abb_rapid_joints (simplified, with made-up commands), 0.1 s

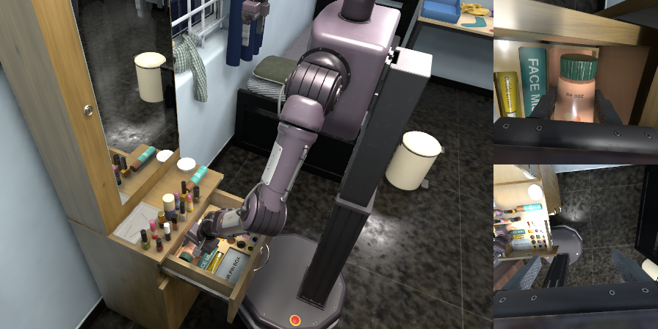R joints 153 44 -130 123 -76 40 158, 392 -209 1242, 0 0 -100, 0 -100 0, 110. L joints 2 35 -58 64 4 -27 152, 361 278 620, 41 6 -91, 91 -1 41, 56. Torso joints 853. Base. Camera -35 886 1730, 25 -69 -68, -91 -41 8
T_ROB_R: MoveAbsJ [153.3,44.2,-130.1,122.5,-75.9,39.7,157.6], v10, fine, tool0;
T_ROB_R: g_MoveTo 110.0;
T_ROB_L: MoveAbsJ [2.0,34.9,-57.8,64.3,4.4,-26.6,151.5], v10, fine, tool0;
T_ROB_L: g_MoveTo 56.3;
Set_torso [853.2];
Set_base [0.0,0.0,0.0];

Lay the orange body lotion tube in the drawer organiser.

T_ROB_L: MoveAbsJ [1.8,34.1,-56.8,63.4,4.4,-26.0,150.6], v40, fine, tool0;
T_ROB_L: g_MoveTo 50.6;
